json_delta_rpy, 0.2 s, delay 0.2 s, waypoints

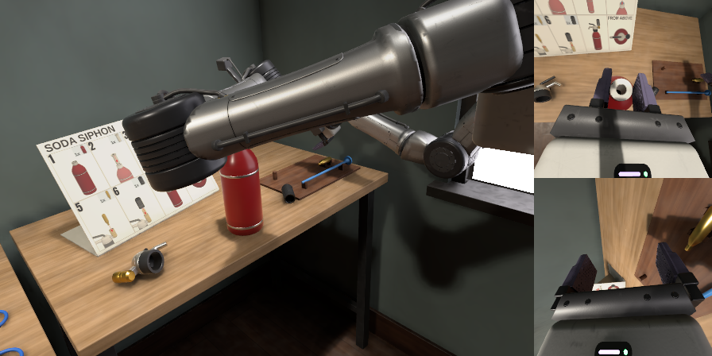R 690 -279 131, 82 -5 -58, -57 -22 -79, 94. L 603 119 285, 81 -16 -56, -19 -98 1, 34. Base. Camera -56 693 518, 64 -65 -40, -73 -67 -8

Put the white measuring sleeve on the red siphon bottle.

{"right": {"position": {"x": 1.0, "y": 0.2, "z": 0.0}, "rotation": {"roll": 0.5, "pitch": -0.1, "yaw": 0.2}}, "left": {"position": {"x": -0.2, "y": 0.3, "z": -10.8}, "rotation": {"roll": 0.0, "pitch": 0.1, "yaw": 0.0}, "grip": 0.28}, "base": {"forward": -0.1, "left": -0.1, "turn_left": 0.0}}
